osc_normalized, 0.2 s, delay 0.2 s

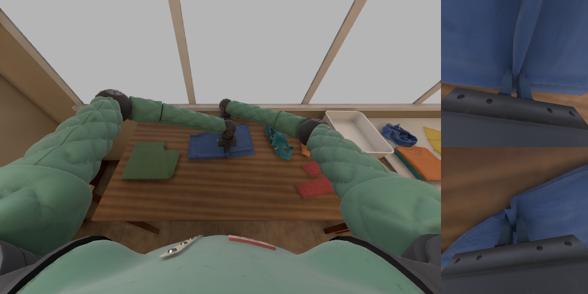R 893 -34 17, 0 0 -100, 4 -100 0, 9. L 703 -41 18, 0 0 -100, 3 -100 0, 11. Base. Head 0 52. Camera 141 0 792, 61 0 -79, 0 -100 0

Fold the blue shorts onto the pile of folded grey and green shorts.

[0.003, 0.002, 0.000, 0.000, 0.000, 0.000, 0.92, -0.002, 0.001, 0.005, -0.002, -0.004, 0.002, 0.90, 0.000, 0.000, 0.000, 0.000, 0.000]
